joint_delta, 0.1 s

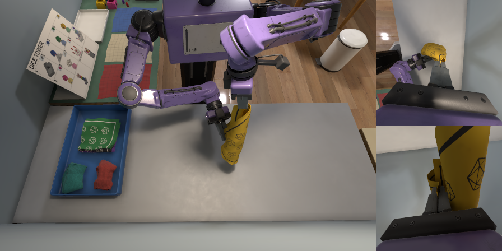R joints 73 22 74 118 -46 105 -112, 496 40 984, 96 21 -21, -21 98 0, 6. L joints 126 13 87 74 53 143 78, 498 48 1257, 15 21 -97, 95 -29 9, 2. Torso joints 779. Base. Camera 783 -132 1757, -42 3 -91, 9 100 -1

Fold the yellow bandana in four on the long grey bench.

R496522503514504471507499 L500505503507503492484498 B500500500
